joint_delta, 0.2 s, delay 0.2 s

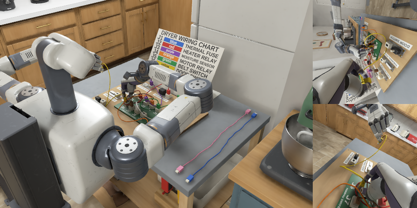R joints 96 6 -97 81 114 -46 -7, 481 180 61, -20 9 -98, 21 98 4, 3, tips 15 33 124, 16 57 126, 6 45 63, -10 43 56, -22 42 51. L joints 92 93 -83 110 132 -52 -110, 505 368 155, 76 -10 -64, 14 99 0, 4, tips 16 -34 124, 16 -61 126, 7 -45 65, -10 -43 58, -21 -41 53. Torso joints 602. Base. Camera -304 -610 789, 65 50 -57, 60 -80 -2

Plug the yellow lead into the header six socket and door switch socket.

R496499491504490509496497t504534484i507467482m500500500r500499500l500500500 L500498500497501498500496t500495499i501506499m500500500r500500499l500500500 T499 B500500500
